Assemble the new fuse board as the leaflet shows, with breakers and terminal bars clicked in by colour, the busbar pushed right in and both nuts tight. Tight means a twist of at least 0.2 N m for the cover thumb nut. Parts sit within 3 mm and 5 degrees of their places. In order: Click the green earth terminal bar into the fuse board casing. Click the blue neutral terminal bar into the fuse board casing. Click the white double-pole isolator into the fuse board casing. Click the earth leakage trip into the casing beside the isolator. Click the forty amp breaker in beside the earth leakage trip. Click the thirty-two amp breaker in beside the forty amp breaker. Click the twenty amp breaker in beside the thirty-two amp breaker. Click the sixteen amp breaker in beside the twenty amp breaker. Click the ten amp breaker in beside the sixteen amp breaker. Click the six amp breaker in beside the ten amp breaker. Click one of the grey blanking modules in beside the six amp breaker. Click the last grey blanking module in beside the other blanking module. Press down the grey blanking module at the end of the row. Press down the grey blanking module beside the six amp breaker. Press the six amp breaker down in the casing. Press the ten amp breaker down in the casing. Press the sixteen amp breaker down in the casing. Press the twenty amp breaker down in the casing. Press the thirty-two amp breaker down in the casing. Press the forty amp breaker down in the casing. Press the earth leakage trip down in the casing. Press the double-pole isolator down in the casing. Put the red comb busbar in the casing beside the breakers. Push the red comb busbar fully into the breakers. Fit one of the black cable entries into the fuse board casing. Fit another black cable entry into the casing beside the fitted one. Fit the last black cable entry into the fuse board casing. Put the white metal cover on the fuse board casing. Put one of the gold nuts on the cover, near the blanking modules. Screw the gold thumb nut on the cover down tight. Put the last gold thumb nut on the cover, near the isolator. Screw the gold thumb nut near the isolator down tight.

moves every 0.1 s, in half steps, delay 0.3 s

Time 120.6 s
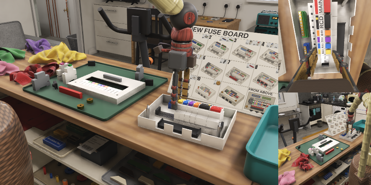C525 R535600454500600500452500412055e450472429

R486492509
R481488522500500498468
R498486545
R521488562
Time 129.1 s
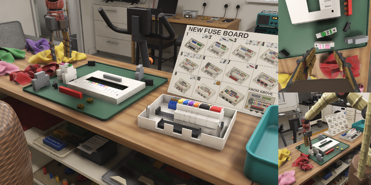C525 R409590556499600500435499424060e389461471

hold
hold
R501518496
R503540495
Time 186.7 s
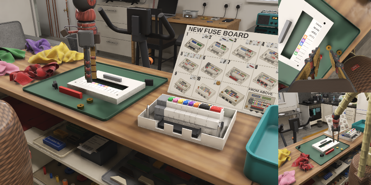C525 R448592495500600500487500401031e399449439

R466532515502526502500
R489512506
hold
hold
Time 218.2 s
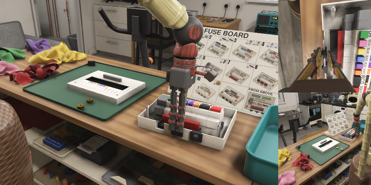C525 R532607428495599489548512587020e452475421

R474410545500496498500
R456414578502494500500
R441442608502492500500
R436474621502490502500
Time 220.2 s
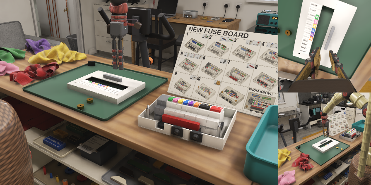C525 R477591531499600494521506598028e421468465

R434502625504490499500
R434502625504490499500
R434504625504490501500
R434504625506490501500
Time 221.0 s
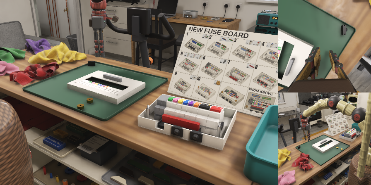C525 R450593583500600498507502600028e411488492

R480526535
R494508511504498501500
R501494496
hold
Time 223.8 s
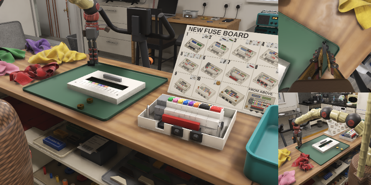C525 R440609598500600500504500600011e408504503

R528424437502538500500
R542434403500558502500
R553458381500572502500
R556474375497578503500
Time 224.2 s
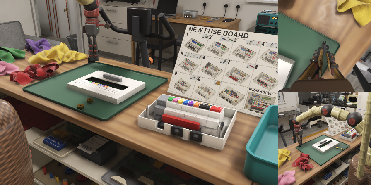C525 R444599590500600501522499598011e408494498

R555486373497580503500
R555488373497580503500
R555488371497580503500
R557486371497580503500
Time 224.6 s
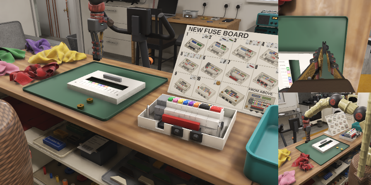C525 R454594568498600502564500577011e412478482

R557486371497580503500
R557486373495580503500
R555488373495580505500
R557488373495580505500
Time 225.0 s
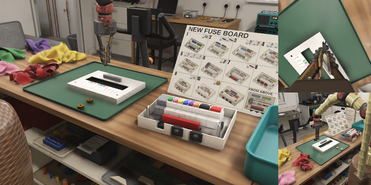C525 R466593542497600503595502531011e416468467

R557488373495580505500
R557486373495580505500
R555486373495580505500
R557486373495580505500
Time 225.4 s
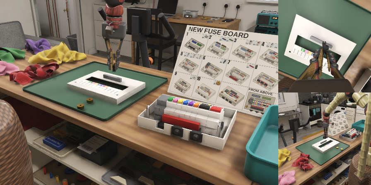C525 R477591517494600504597506475011e420462453

R557488373493580505500
R557488373493580505500
R557488373493578505500
R557488371493578505500
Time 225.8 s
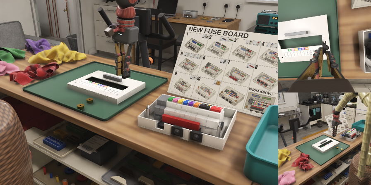C525 R489589492493600505567509427011e423458440

R559486372493578505500
R559486374492580507500
R558490376492580507500
R556502377490578506500
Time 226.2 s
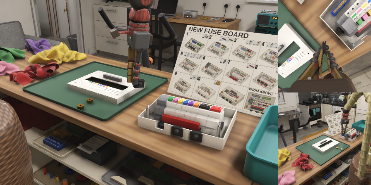C525 R501587466492599506518508402011e428457429

R547530391490568506500
R537552414493554505500
R521560451496530501500
R508546481
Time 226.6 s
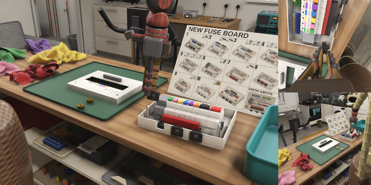C525 R512588442489599507465503407011e435459419

R498524500
R495506503498500498500
hold
R498496500500500500500
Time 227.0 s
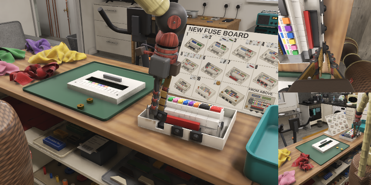C525 R515598435489599507452501412011e441464418

hold
hold
hold
hold
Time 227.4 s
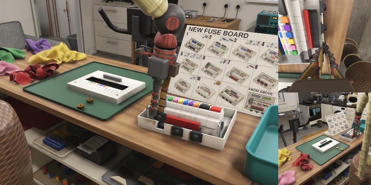C525 R515598435490599506452501412011e441464418

R495494503
hold
R495496503
hold
hold
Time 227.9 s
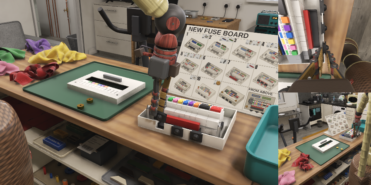C525 R515598436490599506452501412011e441464418

hold
R498500502500498500500
R498504502
R498508502
R498508500
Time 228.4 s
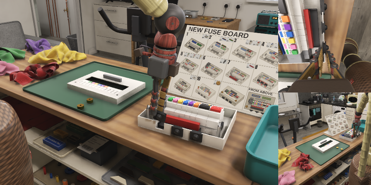C525 R515598436490599506453501412011e441464418

R500504500499500496500
R500500498
R496502499496500491500
R493508503493500486500
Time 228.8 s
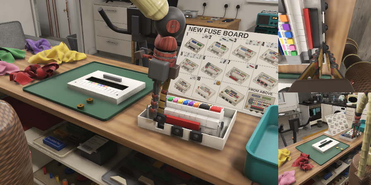C525 R515600436490599506453501412011e442465418

R491510504491500484500
R493508505494500489500
hold
hold
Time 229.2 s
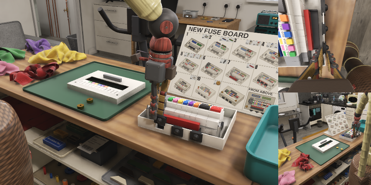C525 R514602436498600502453501412011e438464420

hold
R496506499
R496516501
R496522501
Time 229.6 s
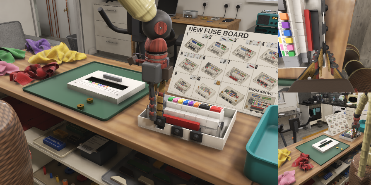C525 R514603437500600501453501412011e438463420

R496520501498500500510
hold
hold
hold
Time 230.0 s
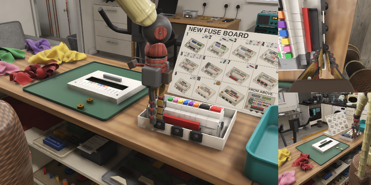C525 R514607437501600501453501412011e440465421

hold
hold
R498490500
R498462500
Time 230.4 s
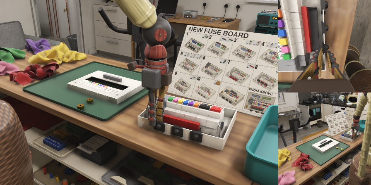C525 R514608437500600500453500412020e440466421

R497426505500500500509
R486396528
R471390555500502500500
R457420591
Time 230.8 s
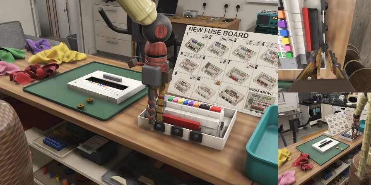C525 R514601437500600500453500412024e437462420

R447462617500504500500
R440498632500504502500
R442508635500504502500
R438514632502504502500
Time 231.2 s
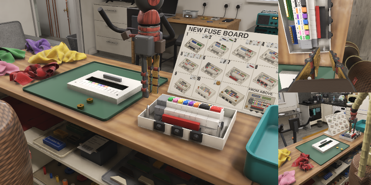C525 R506586453501600500452501413030e426455425

R438514632502504500500
R438514632502504500500
R438516632502504500500
R438518632502506500500
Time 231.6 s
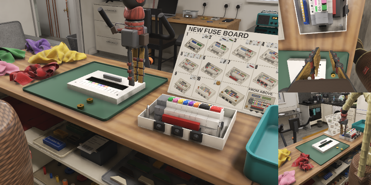C525 R495588480500600499449500414030e422456436

R440516632
R440516632502504500500
R441516626504504501500
R449518610504504501500
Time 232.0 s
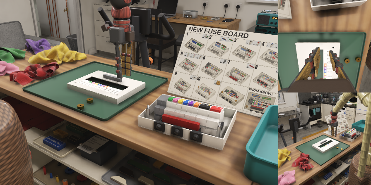C525 R482592507500600499446499416030e420460450

R461518586502504500500
R477512548502502500500
hold
R498498498
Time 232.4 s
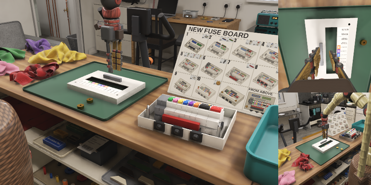C525 R472596530500600499444499417030e418466462

hold
hold
hold
hold
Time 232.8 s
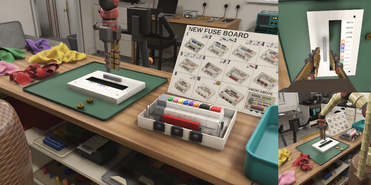C525 R471596532500600500444500417030e418467463

R503498497
hold
hold
hold
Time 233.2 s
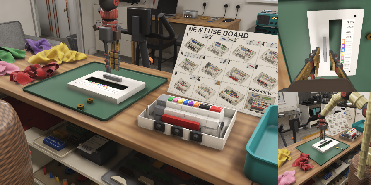C525 R471597532500600500444500417030e418467464

R499522496
R499544496
R499554494
R502538498502500500470
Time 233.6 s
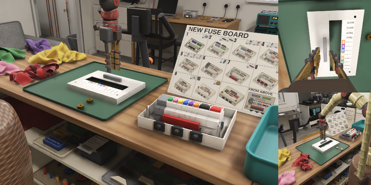C525 R471598532500600500444500417030e419467464

R499520496
hold
R499498496500500498500
hold
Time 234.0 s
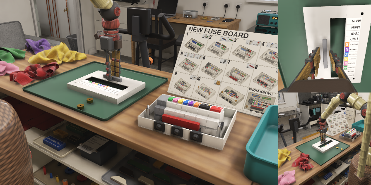C525 R472607532499600500444500417030e421472467

hold
hold
hold
hold
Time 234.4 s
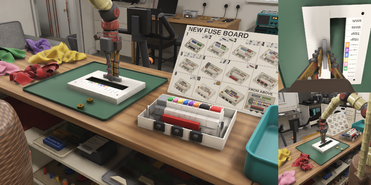C525 R471607531500600500443500418013e421472467

hold
R500490498
R503464495
R509432488
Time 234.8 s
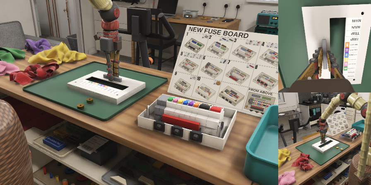C525 R471607531500600500443500418013e421472467

R529402470
R551394448500498502500
R574416426
R589446413498498502500
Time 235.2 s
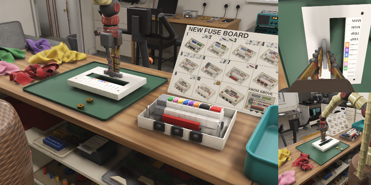C525 R474597529501600501444501417013e419466462

R595470406498498500500
R596476407498496500500
R595476404498496500500
R595476404
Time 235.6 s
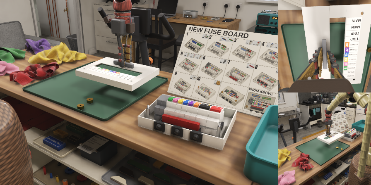C525 R490585513500600501446501416013e423462452

R595476404498498500500
R597478405498496500500
R597480403
R597478405498498498500
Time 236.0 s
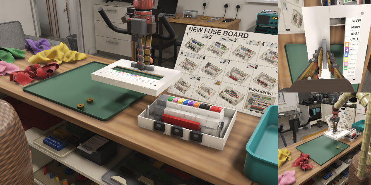C525 R510582495500600501448501415013e432463444

R595478406498498498500
R595478406498496498500
R595480406
R587490411498498500500
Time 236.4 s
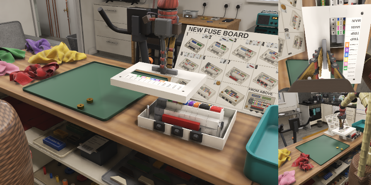C525 R530579476500600501450501413013e441466436

R561530438498498500500
R530570468
R504576493
R495550503
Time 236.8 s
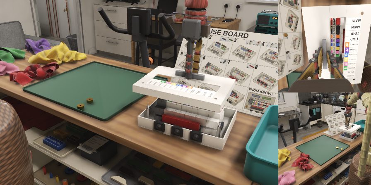C525 R548579458500600502452501412013e452473430

R493518503
hold
hold
hold
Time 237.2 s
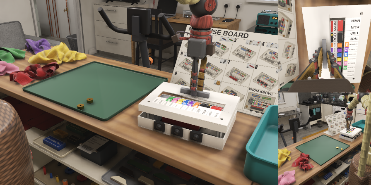C525 R549592458501600501452501412013e456478430

hold
hold
R496492501
R493490503
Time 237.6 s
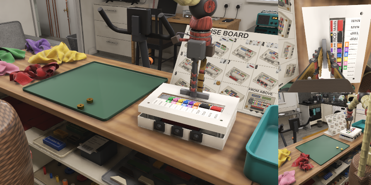C525 R549592457501600501452501412013e456478430

hold
hold
hold
R496496501496500501500
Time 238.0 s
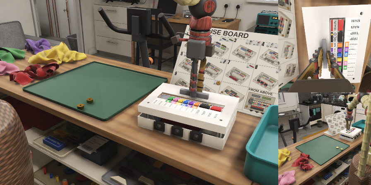C525 R549592458501600501452501412013e456478430

R495500503495500503500
R495504503495500503500
R498506502
R498508500
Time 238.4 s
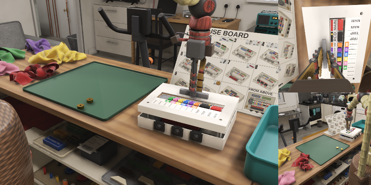C525 R548593458500600499452499412013e456479431

R496508499
hold
R496496499
hold
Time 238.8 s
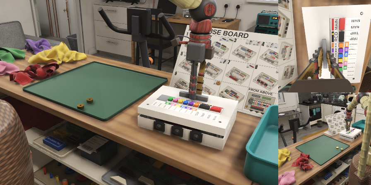C525 R549596458500600499452499412013e457480432

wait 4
R496492499
hold
hold
R496498499
R496502499
R496502499
R498502500500500500511
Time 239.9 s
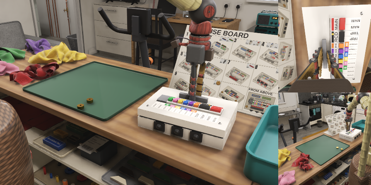C525 R548596458500600499452499412013e457481431

hold
hold
hold
hold
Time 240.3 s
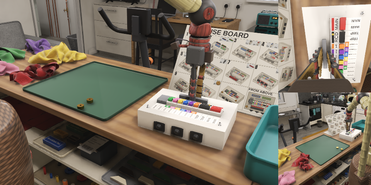C525 R549597458500600499452499412013e458481432

hold
R494494499
R489468502500498500500
R478436505500492500518
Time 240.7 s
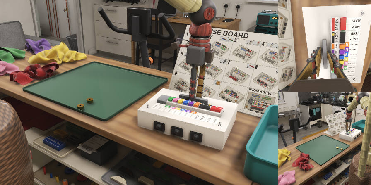C525 R549597458499600499452499412023e458482432

R445418517500478498500
R408430527500462500500
R379460537500450500500
R370490541502444502500
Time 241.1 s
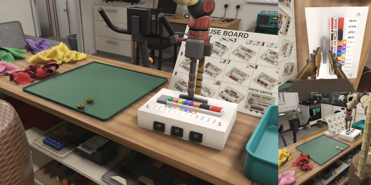C525 R544588459500600499458499409024e452474431

R368512540501442504500
R371514539499442504500
R368514540500444502500
R366514540502444502500
